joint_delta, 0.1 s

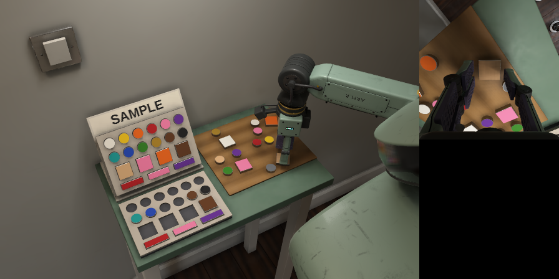R joints 87 101 -82 121 -76 92 -16, 594 -171 44, -1 0 -100, -77 63 0, 44. Torso joints 560. Base. Camera 63 354 833, 61 -35 -72, -51 -86 -1

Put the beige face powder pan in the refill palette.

R500497494502494496501500
